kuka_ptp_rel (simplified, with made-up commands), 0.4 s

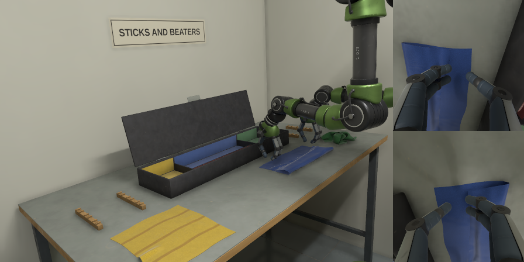R joints -11 -15 109 -9 -55 -166, 431 -168 849, 0 0 -100, -100 1 0, 26, tips 0 -22 146, 12 21 147, -12 21 146. L joints -16 -10 105 -12 -56 -161, 457 135 848, 0 0 -100, 100 0 0, 27, tips 0 23 145, 12 -21 146, -12 -21 146. Torso joints 716. Base. Camera -282 1231 1295, 72 -66 -24, -69 -72 -8

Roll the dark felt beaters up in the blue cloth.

R: PTP_REL {A1 -1.62, A2 3.86, A3 -3.55, A4 -1.18, A5 -0.56, A6 1.86}
R: GRIP(25.5)
L: PTP_REL {A1 0.49, A2 0.71, A3 -0.69, A4 0.36, A5 0.10, A6 -0.58}
L: GRIP(26.3)
